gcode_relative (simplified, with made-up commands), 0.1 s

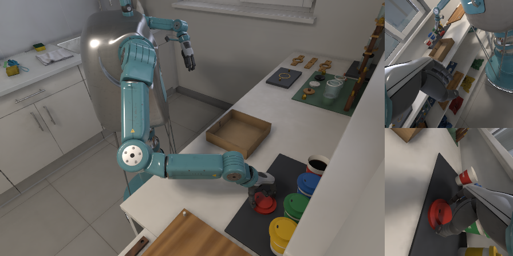R 362 -580 32, 6 -25 -97, 98 18 2, 46, tips 15 5 124, 15 89 125, 6 43 74. L 327 248 164, 0 0 -100, -18 98 0, 29, tips 15 -25 124, 21 -69 125, 4 -69 125. Base. Camera 53 -985 743, 16 76 -63, 96 -27 -7

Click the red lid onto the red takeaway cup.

T1 G91 G1 X0.0 Y0.0 Z0.0 A0.0 B0.0 C0.0 S39.1
T1 M100 (thumb) -0.1 4.7 0.0
T1 M100 (index) 0.0 -4.1 0.0
T2 G91 G1 X0.0 Y0.0 Z0.0 A0.0 B0.0 C0.0 S29.6
